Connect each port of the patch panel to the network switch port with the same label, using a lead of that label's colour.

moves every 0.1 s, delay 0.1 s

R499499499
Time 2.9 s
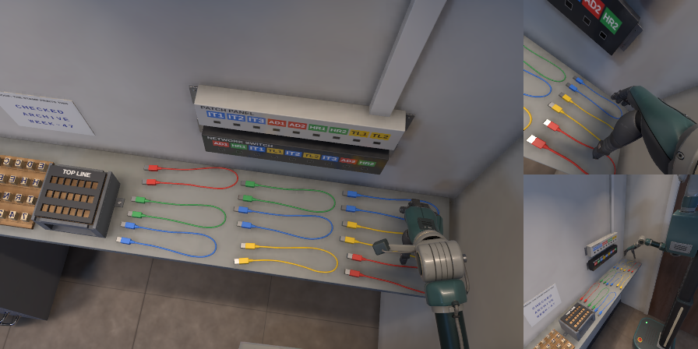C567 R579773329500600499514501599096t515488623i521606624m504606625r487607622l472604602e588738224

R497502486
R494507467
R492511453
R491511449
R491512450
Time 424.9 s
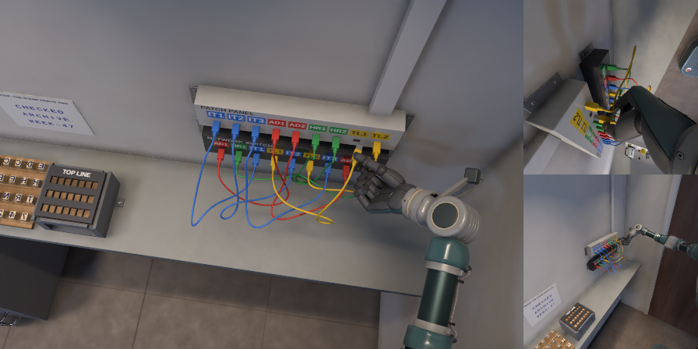C567 R546722351430496571495600500002t515534624i516556626m506545563r490543556l478542551e552711239

hold
R497499499
hold
hold
hold
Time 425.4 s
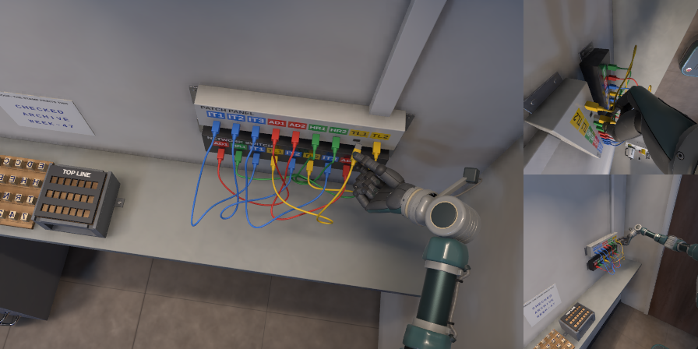C567 R545722351430496571495600500002t515534624i516556626m506545563r490543556l478542551e552711239

hold
R500500501498495498500
R501500502496491497500
R499500503495491498500
R499499502496492498500
R500499502497493498500
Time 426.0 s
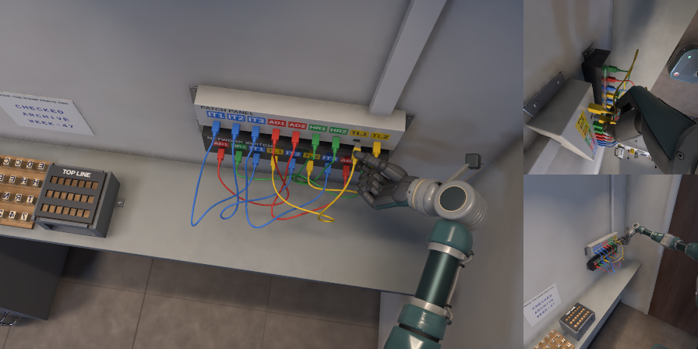C567 R546723353421502562498600494002t515534624i516556626m506545563r490543556l478542551e544704250

R498499499497495498500
R494498496498497499500e478480519
Re491492507
hold
hold
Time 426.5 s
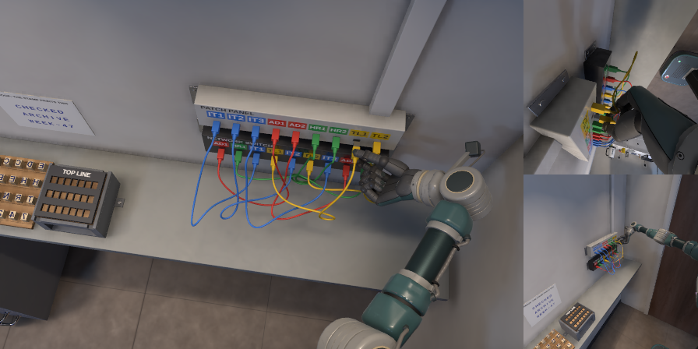C567 R547723353418505558500600491002t515534624i516556626m506545563r490543556l478542551e534695259

R496500497
hold
R496499495e511510491
R496499491
R497499489
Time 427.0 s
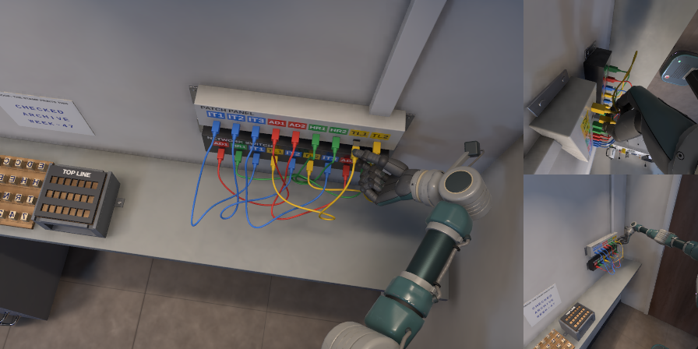C567 R546723352418505558500600491002t515534624i516556626m506545563r490543556l478542551e539699255

hold
hold
hold
hold
hold
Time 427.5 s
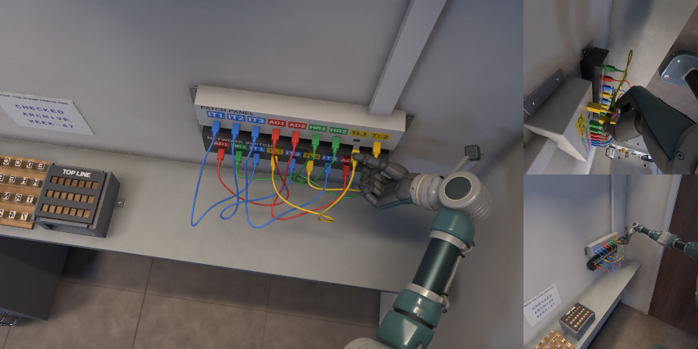C567 R546723351418505558500600491002t515534624i516556626m506545563r490543556l478542551e542701253

R498499496
R498499495
R497499495
hold
hold
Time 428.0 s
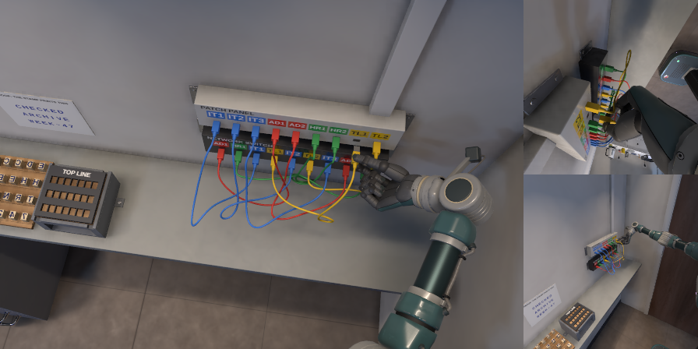C567 R546723350418505558500600491002t515534624i516556626m506545563r490543556l478542551e543702252

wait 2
R495499498 B500498500
R493499498 B500496500
R492499498 B500494500
R491499498 B500492500
R488499499 B500490500
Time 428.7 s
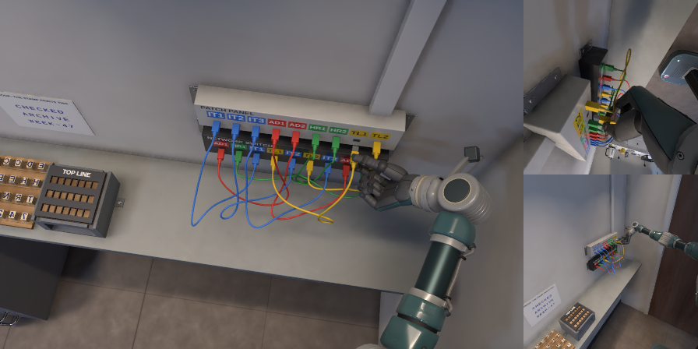C567 R546723350418505558500600491002t515534624i516556626m506545563r490543556l478542551e546704250

R487499500 B500489500
R486499500 B500488500
R484499500 B500487500
R483499500 B500485501
R483499500 B500484501
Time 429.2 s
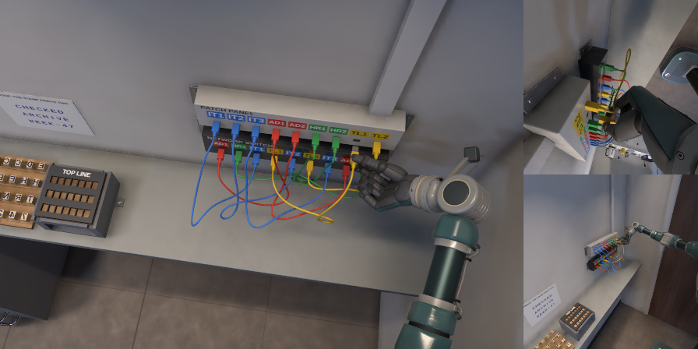C567 R545723350418505558500600491002t515534624i516556626m506545563r490543556l478542551e554707247

R482499500 B500484500
R482499501 B500484500
R481499501 B500484500
R481499501 B500484501
R483499501 B500484500
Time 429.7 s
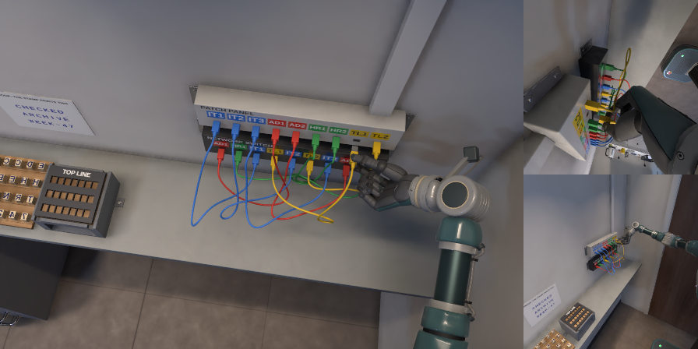C567 R545723350418505557500600491002t515534624i516556626m506545563r490543556l478542551e563709245

R483499500 B500484500
R484499500e500499499 B500485500
R485499500e499500501 B500486500
R486498500e498501502 B500488500
R487499501 B500489500
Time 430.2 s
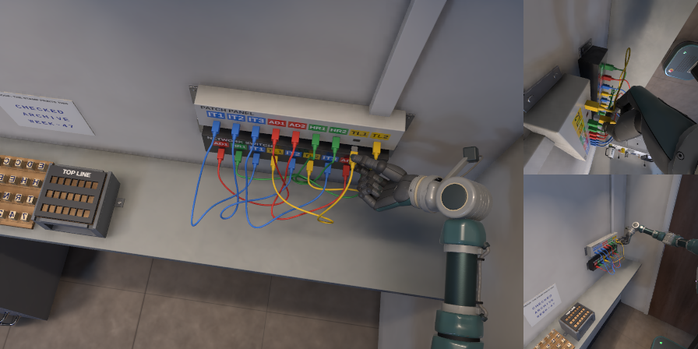C567 R545723350418505557500600491002t515534624i516556626m506545563r490543556l478542551e571710243

R489499500 B500491501
R490499500 B500492501
R493499499 B500494500
R494499499 B500495499
hold
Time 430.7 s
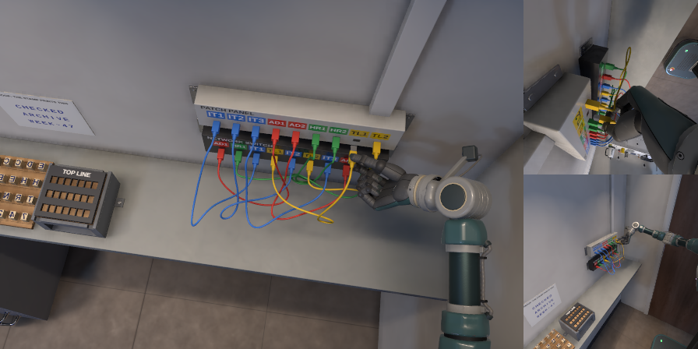C567 R545723350418505557500600491002t515534624i516556626m506545563r490543556l478542551e575711243

hold
hold
R499500502
R501500505
R502500507
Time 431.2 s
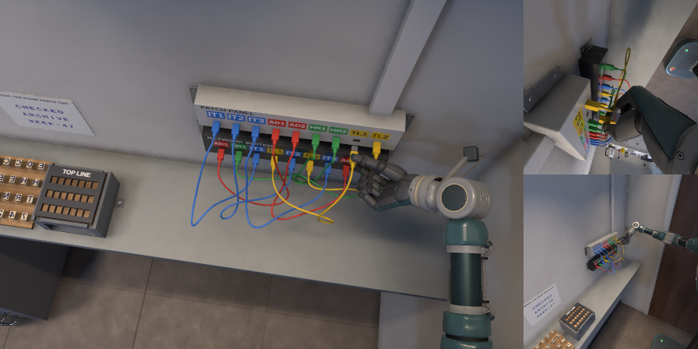C567 R545723351418505557500600491002t515534624i516556626m506545563r490543556l478542551e574710244

R501499506
R499499504
R499499502
hold
R498499500
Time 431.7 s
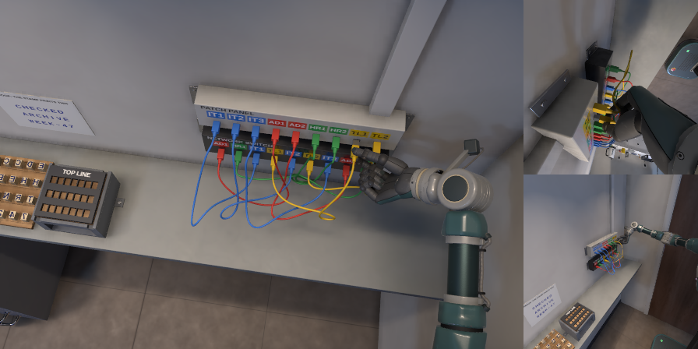C567 R546723354418505557500600491002t515534624i516556626m506545563r490543556l478542551e571709247

R498499500
R499499501
hold
R498499501
hold
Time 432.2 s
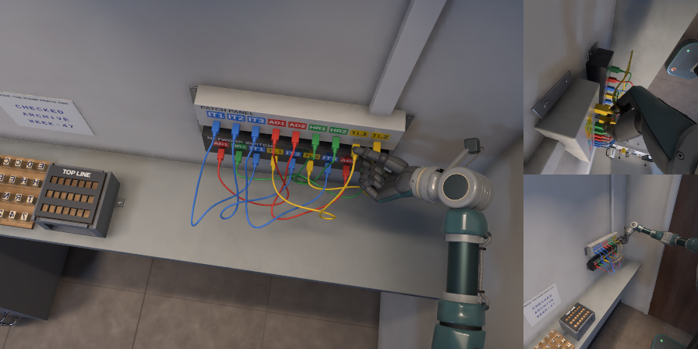C567 R546723355418505557500600491001t514534624i516556626m506545563r490543556l478542551e571709248

hold
hold
hold
hold
R499498500499500500500t503515495i503484493
R500498500t503517494i503482492
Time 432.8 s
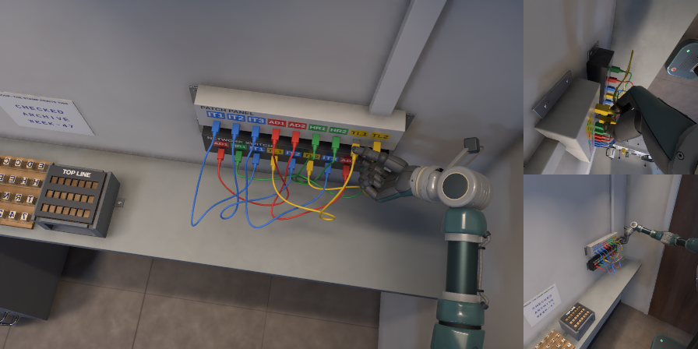C567 R546723355418506557500599490001t514534624i516556626m506545563r490543556l478542551e570709248

R500498500498500500500i503481492
R500498501498500500500
hold
R498498501
R499498502
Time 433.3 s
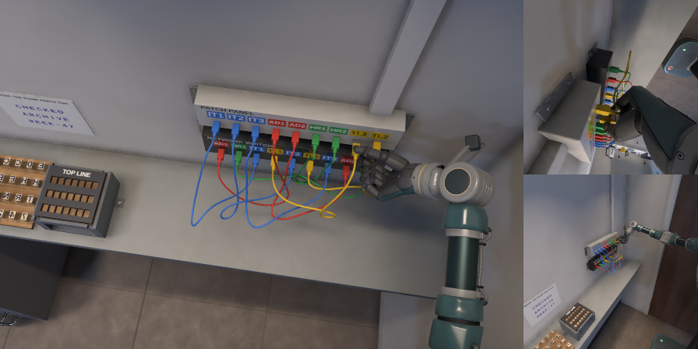C567 R547723355418507557500599487001t514535624i516556626m506545563r490543556l478542551e569707250

hold
R499499502
R499498502
hold
hold
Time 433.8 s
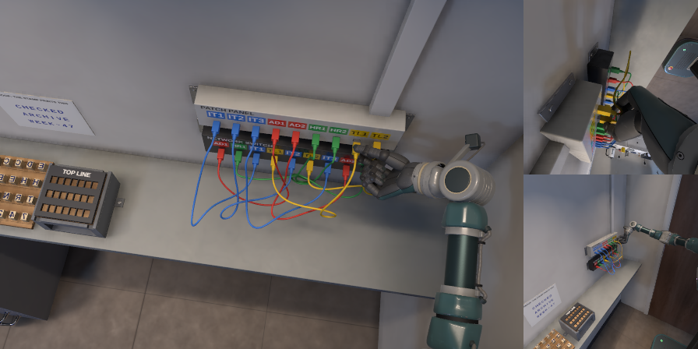C567 R547723356418507557500599487001t513535624i516556626m506545563r490543556l478542551e568707251

R497498500500508500500t504520493i504478490
R496497497500516500500t504525490i505473487
R496497496500519500500i505472487
R496497496500519500500i505472486
R496497496501519500500t505525489
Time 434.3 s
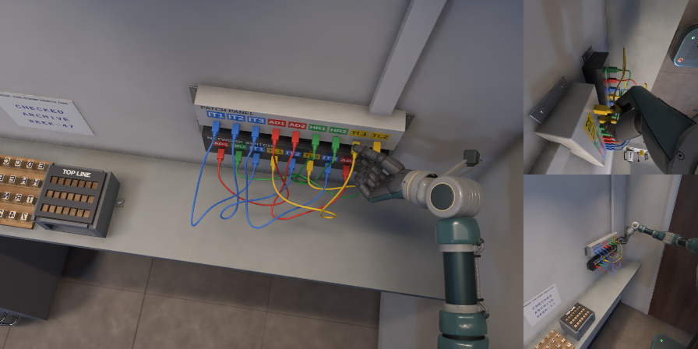C567 R546723356435508575497599487000t513536624i516556626m506545563r490543556l478542551e576711241

R496497497501519500500i505471486
R497497497500514500500t505526490
R498498498500508500500
R499498499500505500500e503495496
R499498498501505500500e503495498
